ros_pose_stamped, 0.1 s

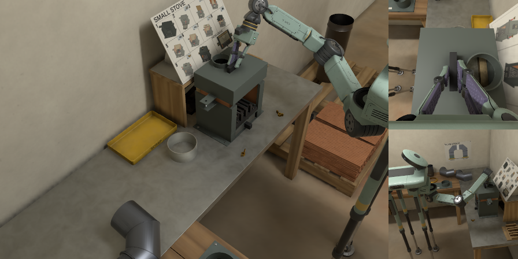R 783 37 333, 2 55 -83, 100 -1 2, 16. Base. Camera 20 1135 1266, 48 -52 -71, -76 -65 -4
pose: {position: {x: 0.7826, y: 0.0369, z: 0.3329}, orientation: {x: -0.678, y: -0.676, z: -0.211, w: 0.197}}
gripper: {position: 0.0157}
base: {forward: 0.0000, left: 0.0000, turn_left: 0.000}

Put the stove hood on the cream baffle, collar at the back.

pose: {position: {x: 0.7807, y: 0.0357, z: 0.3279}, orientation: {x: -0.676, y: -0.677, z: -0.216, w: 0.196}}
gripper: {position: 0.0078}
